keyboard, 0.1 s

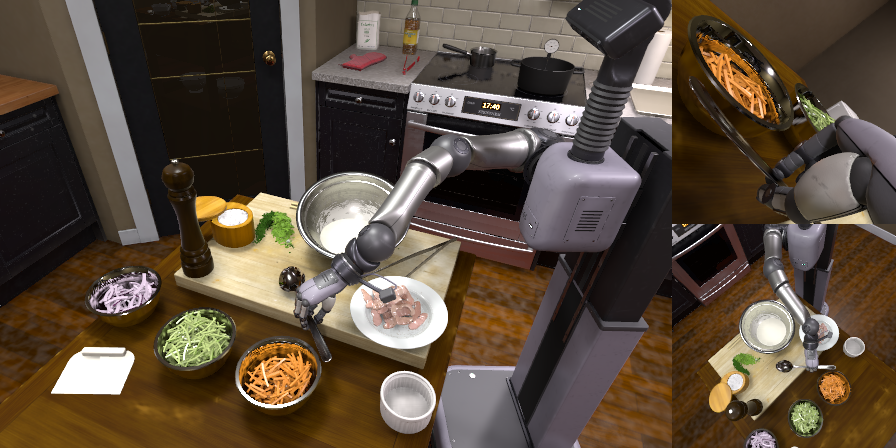R -43 646 566, -23 97 -9, -89 -25 -38, 0, tips 13 31 104, 14 45 105, 5 37 59, -8 35 52. Camera 1613, 1 59 81, 100 -1 0

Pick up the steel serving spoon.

> d5 w3 i1 q1 middle 0 0 1
